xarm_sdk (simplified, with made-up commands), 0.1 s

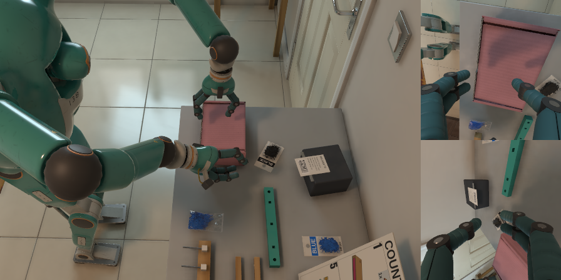R 593 -187 134, 80 22 -56, -54 -16 -83, 29, tips 0 -24 145, 12 23 147, -12 23 146. L 526 4 128, -10 -4 -99, 99 11 -11, 66, tips 0 43 146, 12 -41 147, -12 -41 147. Base. Camera 543 -802 1073, -2 60 -80, 100 3 0
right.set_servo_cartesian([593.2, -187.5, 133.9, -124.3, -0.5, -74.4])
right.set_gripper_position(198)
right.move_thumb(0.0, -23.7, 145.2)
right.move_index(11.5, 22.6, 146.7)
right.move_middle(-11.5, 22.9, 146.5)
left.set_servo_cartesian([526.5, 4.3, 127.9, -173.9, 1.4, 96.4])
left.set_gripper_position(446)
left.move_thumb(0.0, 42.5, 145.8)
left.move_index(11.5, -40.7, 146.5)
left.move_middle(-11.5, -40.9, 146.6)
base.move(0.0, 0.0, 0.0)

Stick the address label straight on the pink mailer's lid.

right.set_servo_cartesian([648.1, -171.3, 125.2, -122.3, -0.9, -78.4])
right.set_gripper_position(197)
right.move_thumb(0.0, -23.8, 145.1)
right.move_index(11.5, 22.7, 146.6)
right.move_middle(-11.5, 22.6, 146.4)
left.set_servo_cartesian([540.8, 9.8, 137.1, -169.3, 4.0, 110.1])
left.set_gripper_position(349)
left.move_thumb(0.0, 37.5, 145.8)
left.move_index(11.5, -28.7, 146.5)
left.move_middle(-11.5, -28.9, 146.6)
